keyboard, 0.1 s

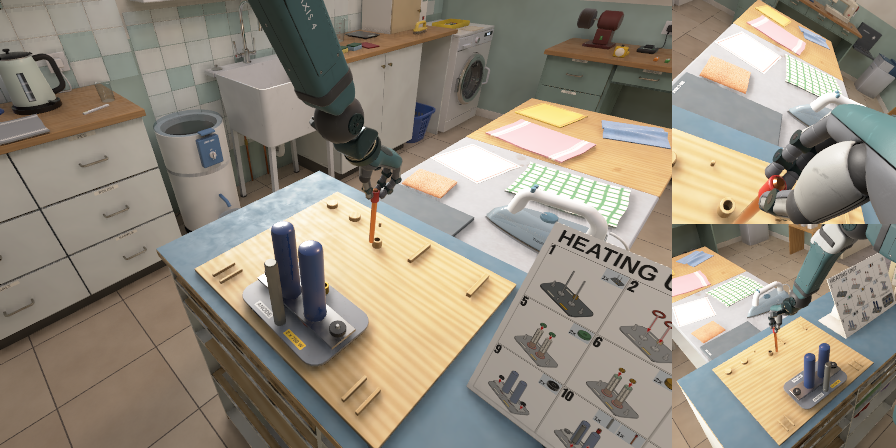R 74 408 656, -10 98 19, 88 -1 48, 10, tips 15 35 125, 24 60 126, 6 60 126. Base. Camera 592, -1 60 80, 100 2 0

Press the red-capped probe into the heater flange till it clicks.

> a13 r2 s19 e1 x10
